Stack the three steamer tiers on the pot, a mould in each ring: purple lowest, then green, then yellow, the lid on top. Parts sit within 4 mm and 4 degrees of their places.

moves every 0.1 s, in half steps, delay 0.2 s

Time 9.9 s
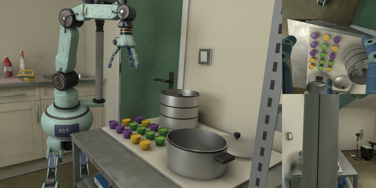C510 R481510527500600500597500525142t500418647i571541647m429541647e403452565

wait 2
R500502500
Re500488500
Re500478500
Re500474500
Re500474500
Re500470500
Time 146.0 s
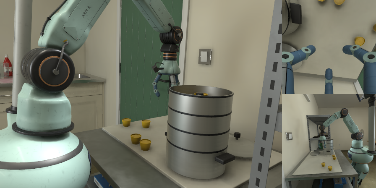C510 R528542487500600500483500598067t500459647i535521647m464521647e474431439

R460576571500524500500
R462574570502524499500
R462574567503522501500
R465568561503520501500
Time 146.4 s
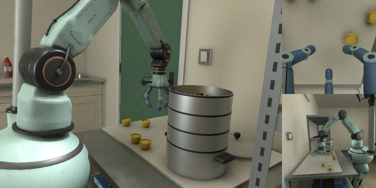C510 R519559503500600499500501600067t500459647i535521647m464521647e477440452

R471556552502516499500
R481538536502512499500
R488524522501508502500
R494512509
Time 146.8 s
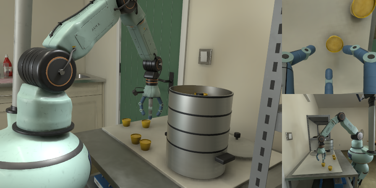C510 R513571514500600499513501599067t500459647i535521647m464521647e477449462

hold
R500500500502500499500
hold
hold
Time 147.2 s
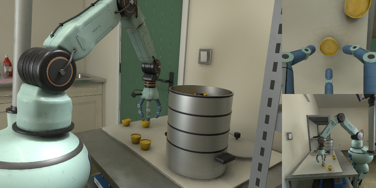C510 R512573515500600500515500599067t500459647i535521647m464521647e478450463

R500514500
R500530500
R500532500
R500526500
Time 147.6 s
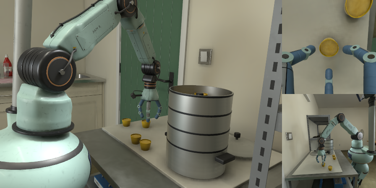C510 R512576515500600500515500599067t500459647i535521647m464521647e478452464

R500514500
R500504500
hold
hold
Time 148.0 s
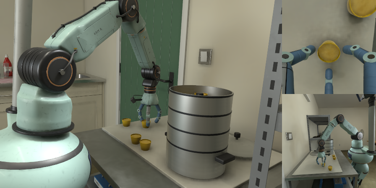C510 R512579515500600500515500599067t500459647i535521647m464521647e479454466

Rt500506500i497497500
Ri498498501
Rt500506500i498498501
Rt500503500i498499501
Ri497498501
Ri496498500
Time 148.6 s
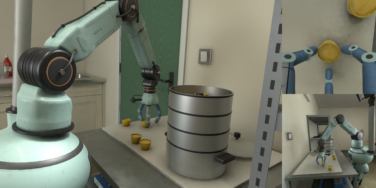C510 R512579515500600500515500599060t500465647i533519647m464521647e479454466

Ri496498500
Ri496498500
Ri496498500
Ri496497500
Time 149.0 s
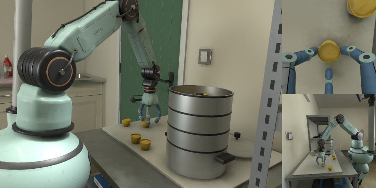C510 R512579515500600500515500599057t500466647i529517648m464521647e479454466

Ri495497499
Rt500501500i495496499
R502498499t500502499
R505492492t500503499
